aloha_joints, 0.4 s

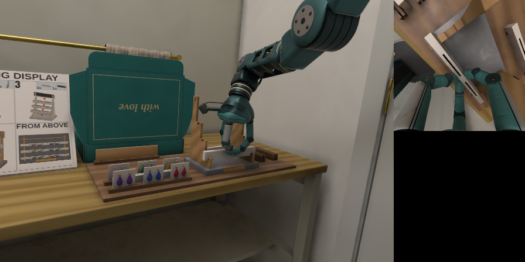R joints 8 26 56 28 -102 50, 496 -12 67, 10 -6 -99, 53 -84 10, 7, tips 0 -9 147, 16 9 151, -7 4 147. Torso joints 832. Base. Camera -99 390 254, 89 -42 -19, -42 -91 6
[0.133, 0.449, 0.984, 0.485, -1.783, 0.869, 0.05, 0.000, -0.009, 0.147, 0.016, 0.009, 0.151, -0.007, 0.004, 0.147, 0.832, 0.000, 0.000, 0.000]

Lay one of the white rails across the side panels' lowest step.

[0.131, 0.482, 0.869, 0.478, -1.715, 0.835, 0.13, 0.000, 0.011, 0.134, -0.020, -0.012, 0.120, 0.019, -0.011, 0.123, 0.831, 0.000, 0.000, -0.001]
